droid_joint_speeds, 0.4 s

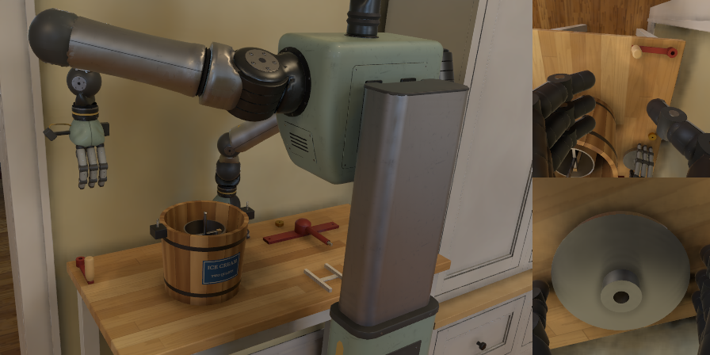R joints 72 -8 -128 42 -51 10 75, 584 -5 18, 4 0 -100, 25 97 1, 126, tips 0 -76 145, 23 74 147, 0 74 147, -23 74 147. L joints 119 65 -126 102 -79 9 -57, 490 435 315, 0 1 -100, 100 -1 -1, 45, tips 0 32 145, 23 -31 147, 0 -31 147, -23 -31 147. Torso joints 857. Base. Camera -790 783 806, 78 -53 -35, -54 -84 6

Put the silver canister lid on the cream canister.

[0.00, 0.00, 0.00, 0.00, 0.00, 0.00, 0.00, 0.09, 0.000, 0.022, 0.001, 0.000, -0.026, 0.001, 0.000, -0.021, 0.000, 0.000, -0.021, 0.000, 0.00, 0.00, 0.00, 0.00, 0.00, 0.00, 0.00, 0.64, 0.000, 0.000, 0.000, 0.000, 0.000, 0.000, 0.000, 0.000, 0.000, 0.000, 0.000, 0.000, 0.000, 0.000, 0.000, 0.000]
